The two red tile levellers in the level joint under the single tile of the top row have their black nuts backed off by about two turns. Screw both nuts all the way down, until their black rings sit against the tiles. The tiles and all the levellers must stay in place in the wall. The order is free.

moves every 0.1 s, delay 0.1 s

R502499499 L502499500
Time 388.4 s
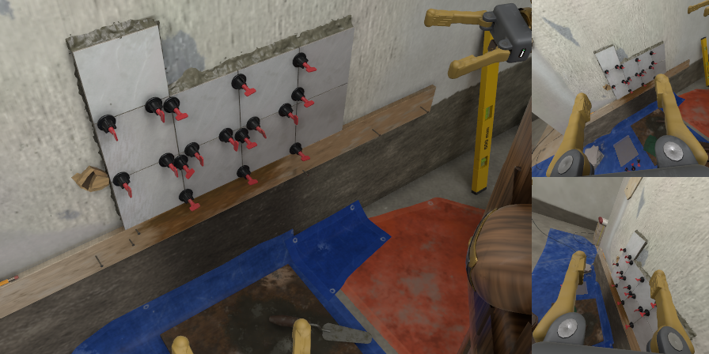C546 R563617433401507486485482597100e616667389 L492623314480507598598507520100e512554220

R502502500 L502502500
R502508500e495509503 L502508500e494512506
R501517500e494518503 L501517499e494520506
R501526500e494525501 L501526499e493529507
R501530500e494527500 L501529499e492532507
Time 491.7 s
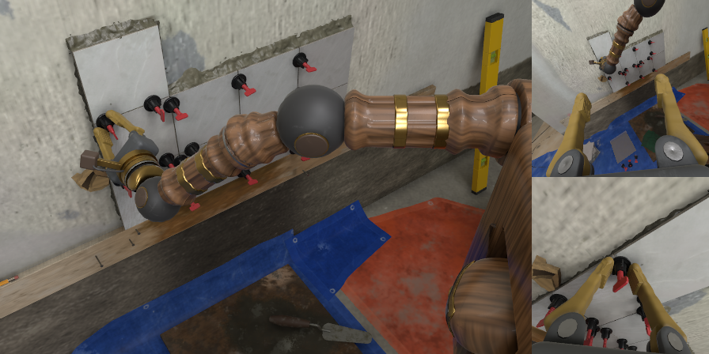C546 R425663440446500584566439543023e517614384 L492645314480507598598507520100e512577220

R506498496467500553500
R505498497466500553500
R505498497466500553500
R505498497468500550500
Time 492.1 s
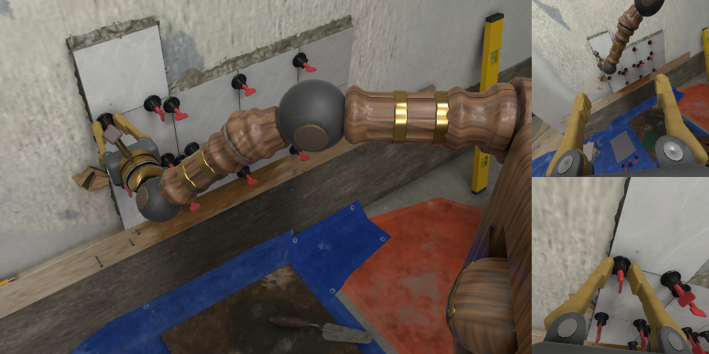C546 R425663440445500584584505554022e517613386 L492645314480507598598507520100e512577220

R505498497477500536500
hold
R505498497495500507500
hold
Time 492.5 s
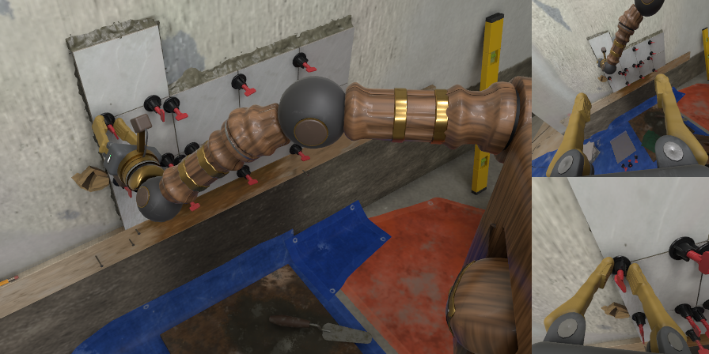C546 R425663440445500584570555546022e517613388 L492645314480507598598507520100e512577220

hold
hold
R505498497500500501514
hold
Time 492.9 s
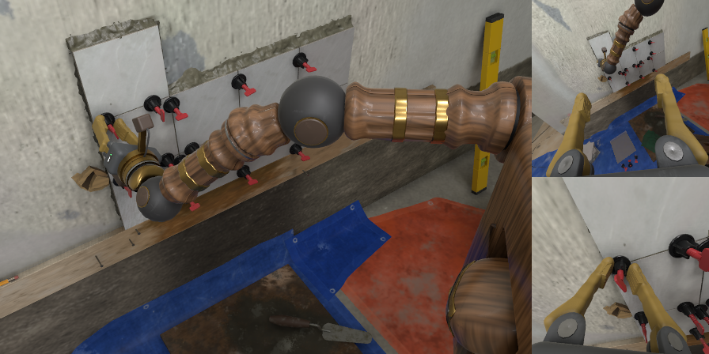C546 R426663440445500584569557545022e517613388 L492645314480507598598507520100e512577220

hold
hold
R504498500505500491500
R503498500516500475500
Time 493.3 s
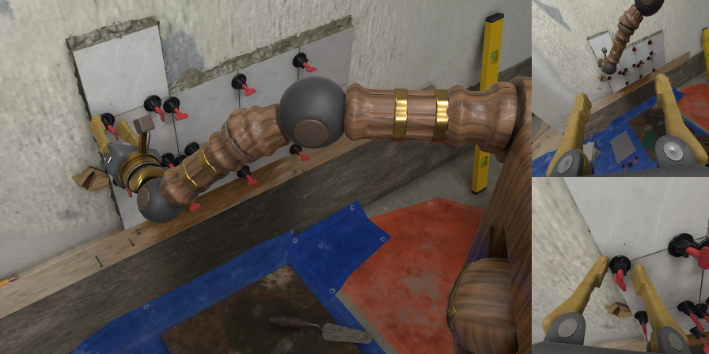C546 R426663439445500584568557545036e517613387 L492645314480507598598507520100e512577220

R503498500525500460500
R503498500530500452500e501522499
R503498500532500449500
R503498502532500449500
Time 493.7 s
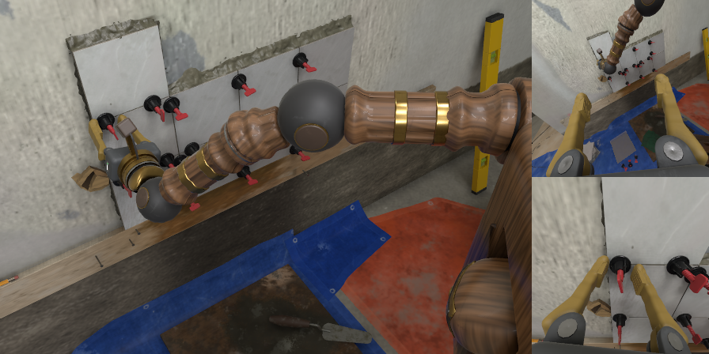C546 R425663439445500584583516554036e517614386 L492645314480507598598507520100e512577220

R503498501527500458500
R504498500516500474500
R504498499
hold
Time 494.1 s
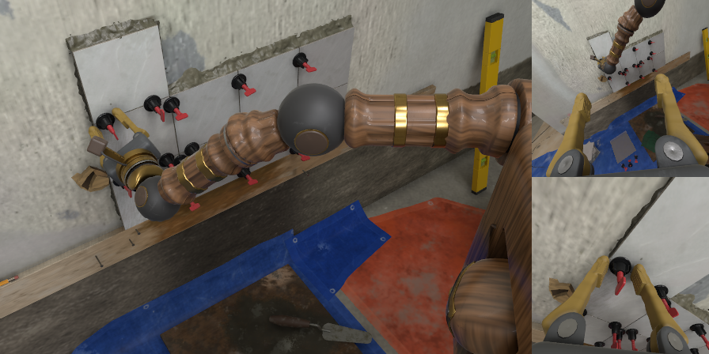C546 R425663440446500584576458549036e517614385 L492645314480507598598507520100e512577220

hold
R505499499500500500500
hold
hold
R504498499500500500474
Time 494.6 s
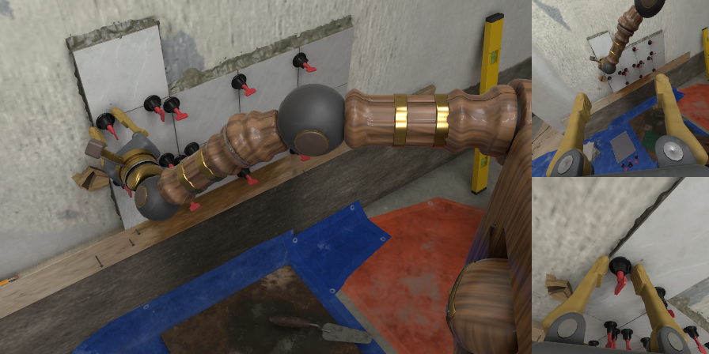C546 R425663440446500584575455549036e517614385 L492645314480507598598507520100e512577220

hold
hold
hold
hold
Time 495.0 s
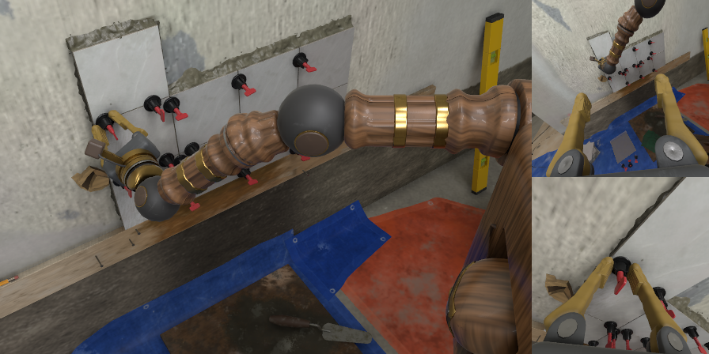C546 R425663440446500584575455548023e517615385 L492645314480507598598507520100e512577220

hold
R505498498
R506498497
R507498496494500510500
R507498496483500527500
R506498496472500544500
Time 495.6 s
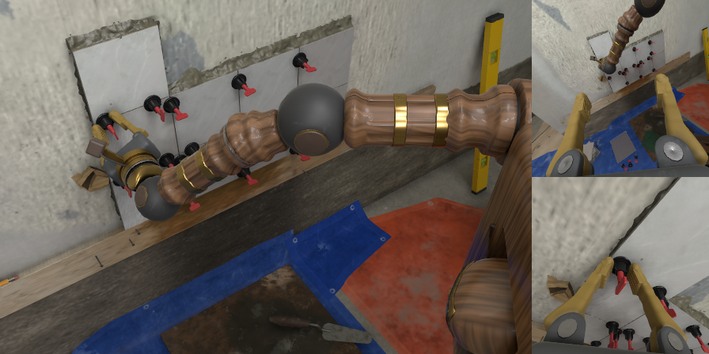C546 R425663440446500584577461550023e517614385 L492645314480507598598507520100e512577220

R506498497467500553500e503518507
R506498498465500556500e502520509
R506498499464500557500e501521509
R505498499467501552500e503522507
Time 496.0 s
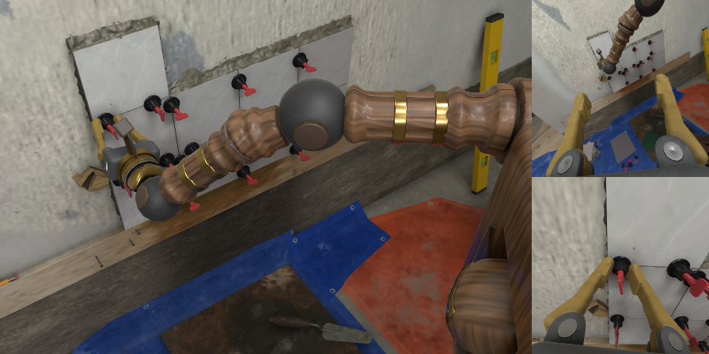C546 R425663440445500584580530552023e517614387 L492645314480507598598507520100e513577220

R505498500472501544500
R505498500480501531500
R505498500489500518500
hold
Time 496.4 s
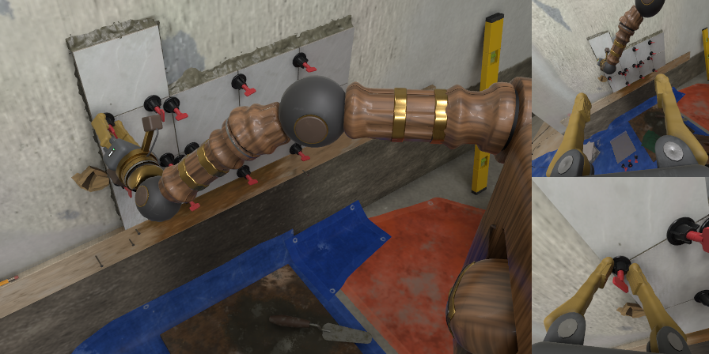C546 R425663440445500584554577535023e517614389 L492645314480507598598507520100e513577220

hold
hold
hold
R505499501499501500514
hold
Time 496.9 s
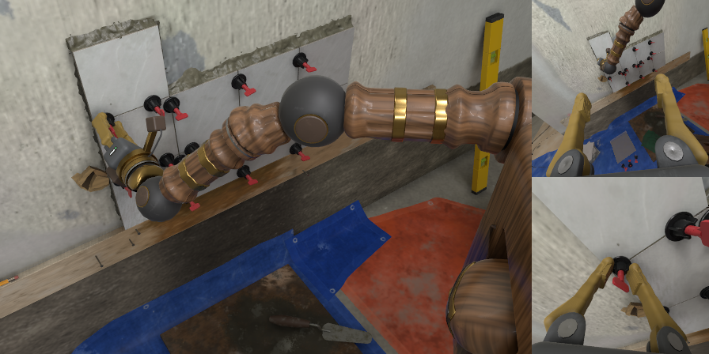C546 R425662440445500584551579534022e517614389 L492645314480507598598507520100e513577220

hold
hold
R506497496
R510498490
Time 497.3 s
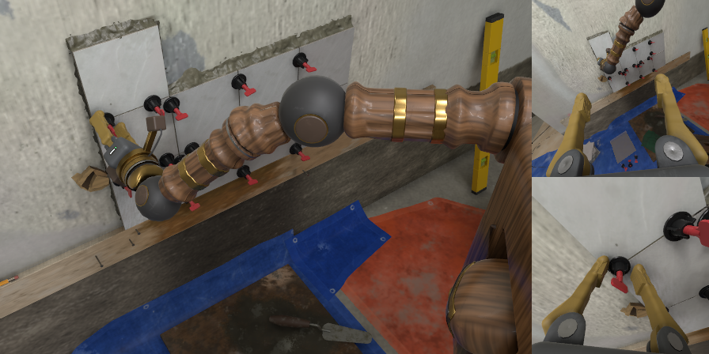C546 R425663440446500584551580532036e517614389 L492645314480507598598507520100e513577220

R516497479500499500540
R523498466500499500540
R529498456500500500540
R532499452500501500540e498491480
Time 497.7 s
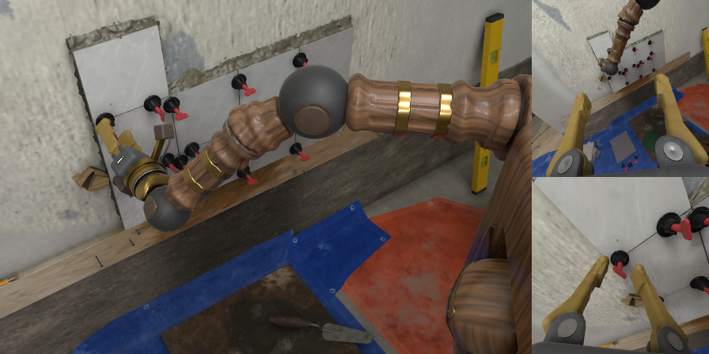C546 R430663433445501583551580533036e517609387 L492645314480507598598507520100e513577220

R530499456500501500540e499494482
R524499466500501500538e498502487
R516498478
hold
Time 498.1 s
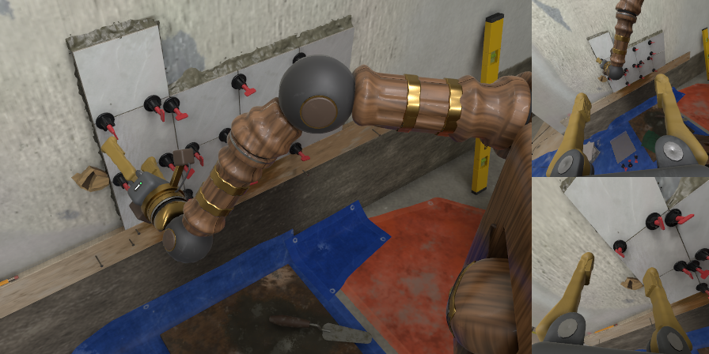C546 R439662419445501584551580533080e517601381 L492645314480507598598507520100e512577220

hold
hold
R502499500
hold
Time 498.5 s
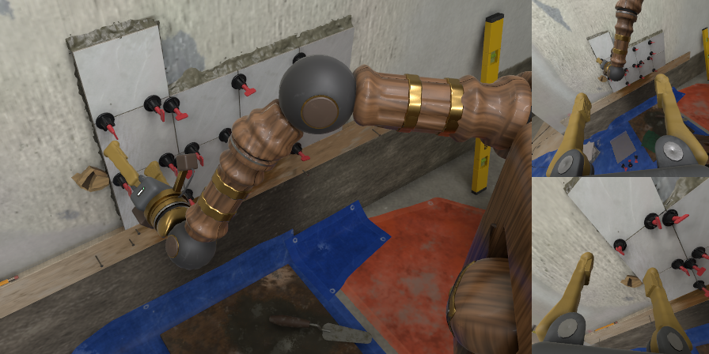C546 R440662417446501584551580533080e517600380 L492645314480507598598507520100e512577220

hold
hold
hold
hold
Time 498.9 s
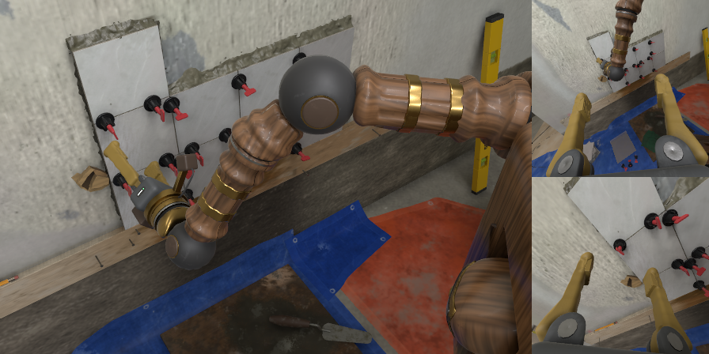C546 R440662417446501584551580533080e517600380 L492645314480507598598507520100e512577220

hold
hold
hold
hold
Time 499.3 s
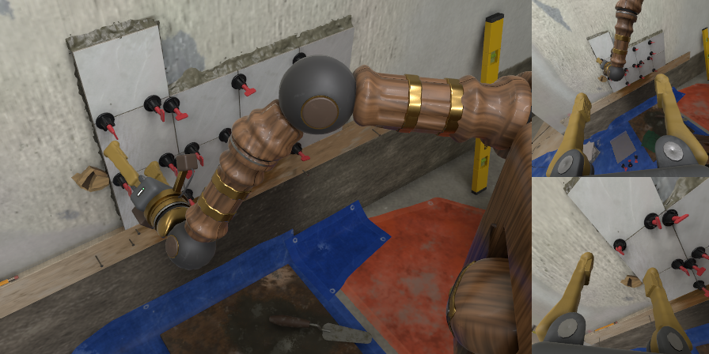C546 R440662417446501584551580533080e517600380 L492645314480507598598507520100e512577220

done
